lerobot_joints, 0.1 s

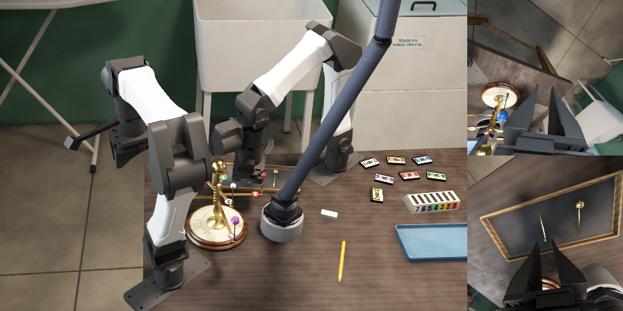R joints 76 8 117 57 93 -52, 165 -61 35, 4 -4 -100, -79 -61 -1, 24. L joints 17 -21 109 79 83 -93, 282 257 177, 17 -17 -97, 91 -34 22, 24. Camera -591 815 946, 55 -59 -59, -71 -70 4
{"right_j1.pos": 75.6, "right_j2.pos": 7.7, "right_j3.pos": 116.8, "right_j4.pos": 57.0, "right_j5.pos": 92.6, "right_j6.pos": -52.1, "right_grip.pos": 32, "left_j1.pos": 17.1, "left_j2.pos": -20.9, "left_j3.pos": 109.3, "left_j4.pos": 79.2, "left_j5.pos": 83.4, "left_j6.pos": -93.5, "left_grip.pos": 32}

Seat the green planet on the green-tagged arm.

{"right_j1.pos": 75.9, "right_j2.pos": 8.0, "right_j3.pos": 117.2, "right_j4.pos": 56.7, "right_j5.pos": 92.9, "right_j6.pos": -52.2, "right_grip.pos": 32, "left_j1.pos": 17.1, "left_j2.pos": -20.9, "left_j3.pos": 109.3, "left_j4.pos": 79.2, "left_j5.pos": 83.4, "left_j6.pos": -93.5, "left_grip.pos": 32}
